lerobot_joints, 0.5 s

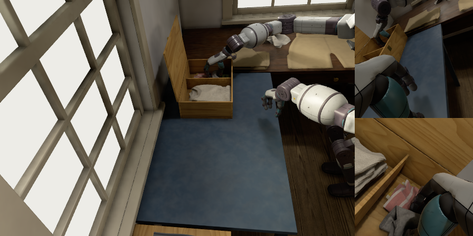R joints 109 42 -75 88 48 -65 50, 936 -201 52, 8 0 -100, 100 0 8, 42, tips 23 25 153, 30 87 154, 6 87 155. L joints 146 71 -115 125 100 -45 -13, 606 215 109, 0 0 -100, -47 88 0, 50, tips 21 -23 153, 30 -94 154, 5 -93 154. Torso joints 313. Base. Camera 829 1408 1156, 18 -72 -67, -98 -14 -11
{"right_j1.pos": 108.6, "right_j2.pos": 41.6, "right_j3.pos": -74.7, "right_j4.pos": 87.5, "right_j5.pos": 47.5, "right_j6.pos": -64.8, "right_j7.pos": 49.7, "right_grip.pos": 35, "right_thumb_x.pos": 22.8, "right_thumb_y.pos": 24.9, "right_thumb_z.pos": 153.0, "right_index_x.pos": 29.5, "right_index_y.pos": 87.2, "right_index_z.pos": 154.4, "right_middle_x.pos": 5.7, "right_middle_y.pos": 86.9, "right_middle_z.pos": 154.7, "left_j1.pos": 145.7, "left_j2.pos": 70.7, "left_j3.pos": -115.3, "left_j4.pos": 125.0, "left_j5.pos": 100.2, "left_j6.pos": -45.3, "left_j7.pos": -12.7, "left_grip.pos": 42, "left_thumb_x.pos": 21.4, "left_thumb_y.pos": -22.7, "left_thumb_z.pos": 153.3, "left_index_x.pos": 30.0, "left_index_y.pos": -93.6, "left_index_z.pos": 154.4, "left_middle_x.pos": 5.5, "left_middle_y.pos": -93.3, "left_middle_z.pos": 154.3, "t1.pos": 313.0, "forward.pos": 0.0, "left.pos": 0.0, "turn_left.pos": 0.0}

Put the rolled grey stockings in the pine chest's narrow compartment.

{"right_j1.pos": 108.6, "right_j2.pos": 42.5, "right_j3.pos": -75.9, "right_j4.pos": 89.0, "right_j5.pos": 44.6, "right_j6.pos": -62.5, "right_j7.pos": 52.2, "right_grip.pos": 30, "right_thumb_x.pos": 20.6, "right_thumb_y.pos": 30.8, "right_thumb_z.pos": 153.5, "right_index_x.pos": 29.6, "right_index_y.pos": 87.6, "right_index_z.pos": 154.6, "right_middle_x.pos": 5.8, "right_middle_y.pos": 87.3, "right_middle_z.pos": 154.0, "left_j1.pos": 145.7, "left_j2.pos": 70.7, "left_j3.pos": -115.3, "left_j4.pos": 125.0, "left_j5.pos": 100.2, "left_j6.pos": -45.3, "left_j7.pos": -12.7, "left_grip.pos": 42, "left_thumb_x.pos": 21.2, "left_thumb_y.pos": -22.3, "left_thumb_z.pos": 153.4, "left_index_x.pos": 30.1, "left_index_y.pos": -93.5, "left_index_z.pos": 154.4, "left_middle_x.pos": 5.5, "left_middle_y.pos": -93.4, "left_middle_z.pos": 154.2, "t1.pos": 312.8, "forward.pos": 0.1, "left.pos": 0.2, "turn_left.pos": 0.0}
